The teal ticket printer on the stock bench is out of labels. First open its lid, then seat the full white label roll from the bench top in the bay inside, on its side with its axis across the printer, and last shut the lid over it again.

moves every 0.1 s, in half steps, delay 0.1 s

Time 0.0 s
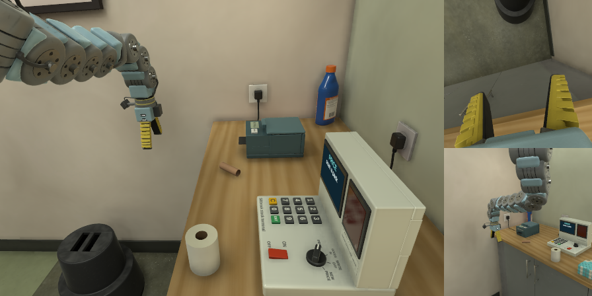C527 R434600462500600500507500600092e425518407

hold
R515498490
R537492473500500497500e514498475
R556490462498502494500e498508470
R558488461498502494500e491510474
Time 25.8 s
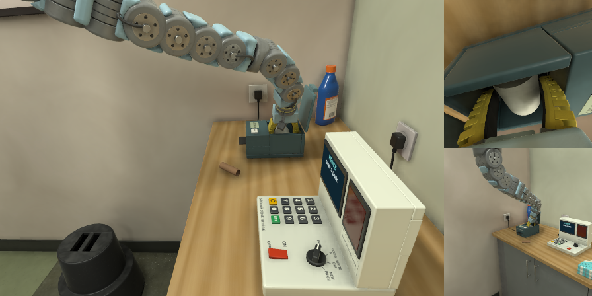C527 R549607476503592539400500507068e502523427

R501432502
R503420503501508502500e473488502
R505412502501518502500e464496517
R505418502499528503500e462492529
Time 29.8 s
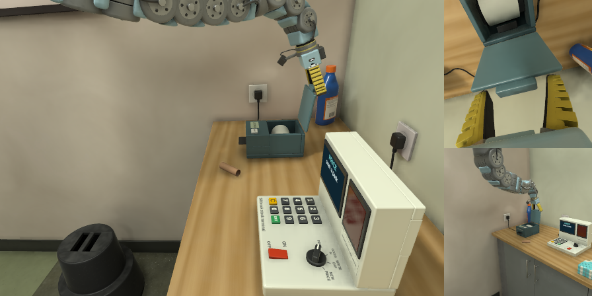C527 R577566473533594498507500600085e505499447

R500500500500500500460
R502500499500500500460
R500500500500500500460
R500498500500500500460
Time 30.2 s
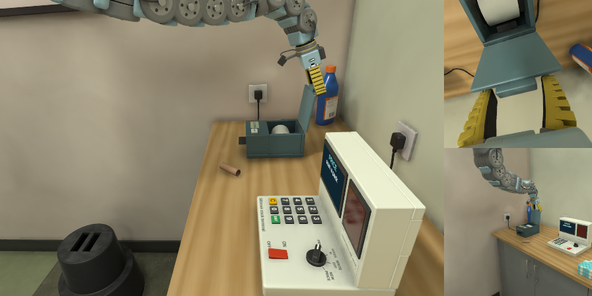C527 R577566473533594498507500600065e505499447

R499500498500500500460
R500500500500500500490
R498500501500500500490
R487498501499500498490
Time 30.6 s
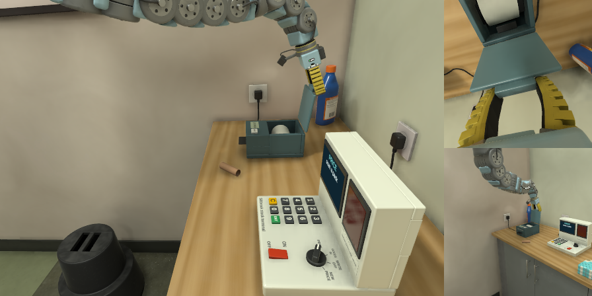C527 R577566473533594498507500600057e505499447

R473494502498500496500
R460496503500500494500e444546510
R453496506499498492500e434544518
R449500508499498492500
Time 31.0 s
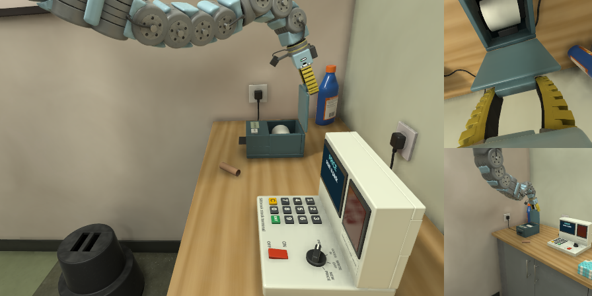C527 R571565473537593498507500600058e496508449

R445504509499500492500
R440508507499502492500
R434518508498500490500
R430528509498500486500
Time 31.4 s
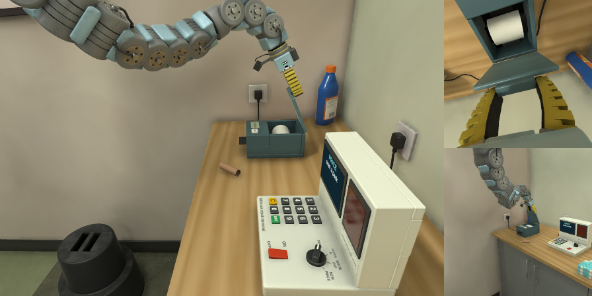C527 R558566474545589498507499600058e478519456

R428540508498500486500
R430552509497500486500
R440558507496500484500
R447568507498500484500
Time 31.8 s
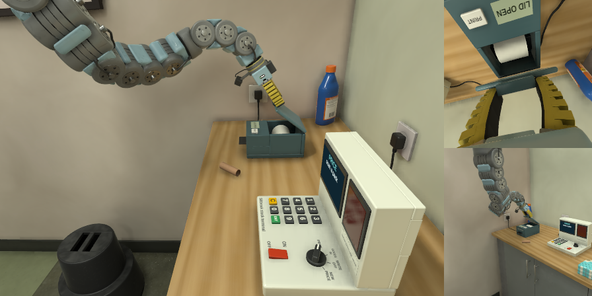C527 R543576475555583497507500600058e456532462

R457568505498500486500
R469558504498500490500
R478548505499500492500
R484536504500500494500
